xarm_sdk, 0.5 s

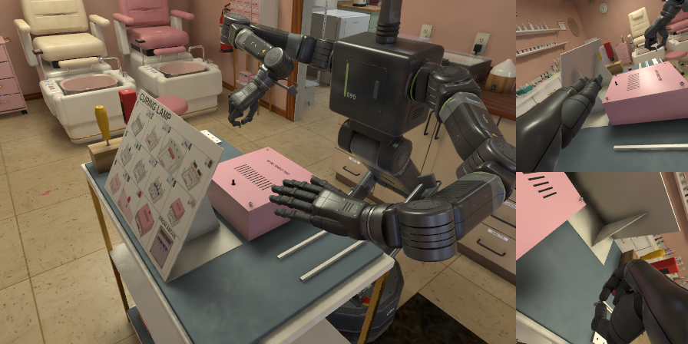R 421 -197 136, 5 -31 -95, 100 2 5, 0, tips 18 35 106, 19 55 108, 6 45 64, -10 42 57, -22 41 52. L 566 294 148, -14 -50 -85, -38 82 -42, 30, tips 55 -104 74, 27 -144 97, 4 -154 102, -18 -145 98, -40 -122 85. Base. Camera 975 626 577, -52 -67 -53, -80 60 2
right.set_servo_cartesian([421.4, -197.0, 136.4, 176.9, 18.2, 89.9])
right.set_gripper_position(0)
right.move_thumb(17.7, 35.5, 106.2)
right.move_index(18.7, 54.6, 108.0)
right.move_middle(6.5, 45.0, 64.4)
right.move_ring(-10.3, 41.8, 57.5)
right.move_little(-21.7, 41.4, 51.9)
left.set_servo_cartesian([565.8, 293.8, 148.5, -153.6, -18.1, -163.8])
left.set_gripper_position(267)
left.move_thumb(55.1, -103.5, 74.3)
left.move_index(26.7, -143.7, 96.9)
left.move_middle(4.4, -153.7, 102.1)
left.move_ring(-17.9, -144.7, 97.6)
left.move_little(-39.9, -122.5, 85.5)
base.move(0.0, 0.0, 0.0)

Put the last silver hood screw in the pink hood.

right.set_servo_cartesian([417.8, -78.7, 134.8, 177.0, 18.0, 90.0])
right.move_thumb(18.4, 39.0, 104.9)
right.move_index(19.4, 50.6, 105.8)
right.move_middle(6.4, 44.6, 64.7)
right.move_ring(-10.5, 42.0, 57.4)
right.move_little(-21.3, 41.5, 51.7)
left.set_servo_cartesian([565.8, 294.6, 147.9, -153.6, -18.1, -163.9])
left.move_thumb(55.2, -103.5, 74.3)
left.move_index(26.9, -143.0, 97.2)
left.move_middle(4.4, -153.8, 101.9)
left.move_ring(-17.9, -144.9, 97.2)
left.move_little(-39.6, -122.5, 85.3)
base.move(0.0, 0.1, 0.0)
